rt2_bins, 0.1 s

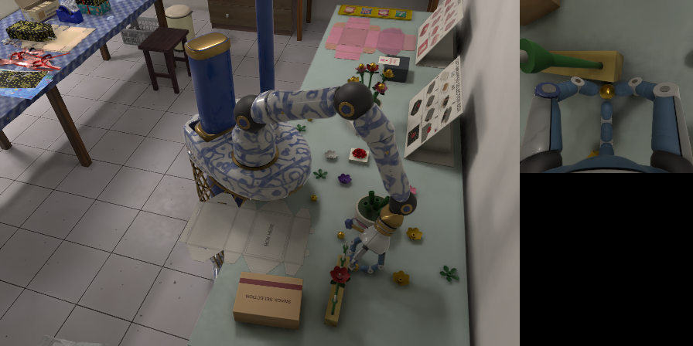R 509 35 15, -6 -54 -84, -11 84 -53, 27, tips 0 -22 133, 19 11 133, -19 11 132. Base. Camera 892 -553 1085, -59 40 -70, 60 80 -5

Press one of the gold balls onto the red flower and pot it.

0 128 128 128 128 128 128 208 128 130 129 128 128 128 129 127 128 128 128 128
